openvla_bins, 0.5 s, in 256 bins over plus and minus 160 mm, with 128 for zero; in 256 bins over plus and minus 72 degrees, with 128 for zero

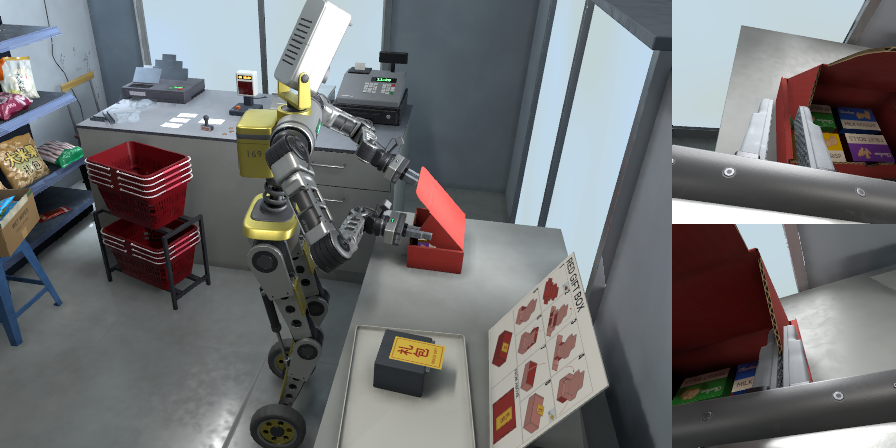R 266 31 1636, 96 20 -18, -26 51 -82, 2. L 281 -132 1839, 86 51 -8, -35 46 -81, 23. Base. Camera 1801, 1 -87 -49

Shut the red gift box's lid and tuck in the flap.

128 128 128 128 128 128 0 138 79 102 154 131 175 74 128 128 128
